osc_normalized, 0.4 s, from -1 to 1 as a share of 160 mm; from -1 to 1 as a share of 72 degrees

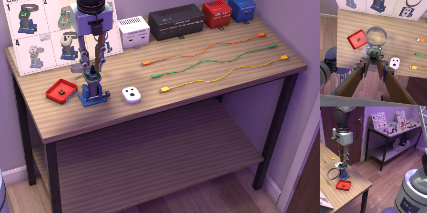R 319 -540 162, 0 -1 -100, 0 -100 1, 28. Base. Camera -1044 -53 1342, 63 -36 -69, -43 -90 7

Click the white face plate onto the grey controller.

[-0.011, -0.030, 0.130, 0.000, 0.000, 0.000, 0.63, 0.000, 0.000, 0.000]
